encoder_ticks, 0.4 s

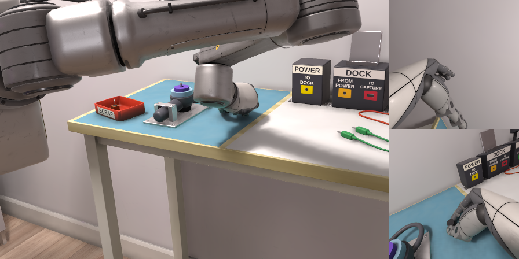R joints 85 53 -94 120 -164 50 -21, 615 -18 816, 24 75 -61, 95 -31 0, 5, tips 16 35 134, 17 65 135, 7 48 74, -11 44 65. L joints -11 43 73 126 -100 69 -90, 386 531 1107, 84 -54 4, -54 -83 17, 104, tips 9 10 133, 25 -112 135, 6 -113 135, -11 -113 131. Torso joints 570. Base. Camera -121 -846 1185, 56 75 -36, 78 -62 -7
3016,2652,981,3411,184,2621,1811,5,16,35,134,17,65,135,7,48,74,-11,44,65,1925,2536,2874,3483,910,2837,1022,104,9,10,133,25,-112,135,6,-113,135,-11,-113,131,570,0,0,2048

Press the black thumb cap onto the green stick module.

3061,2673,989,3425,245,2616,1791,0,17,50,129,19,51,130,7,48,69,-11,45,61,1924,2535,2874,3483,911,2837,1021,104,9,10,133,25,-112,135,6,-113,135,-11,-113,131,570,0,0,2048
